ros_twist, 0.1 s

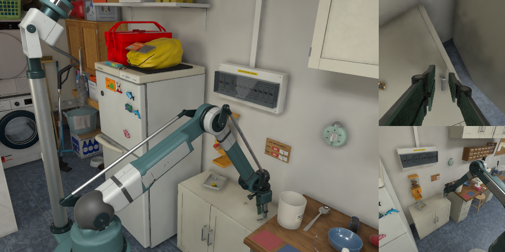R 1068 -65 678, 23 0 -97, -46 -88 -11, 30. Camera -298 -848 1845, 63 69 -37, 75 -67 3

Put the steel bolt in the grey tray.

twist: {linear: {x: -0.003, y: 0.001, z: -0.057}, angular: {x: -0.02, y: -0.04, z: 0.03}}
gripper: {position: 0.030}
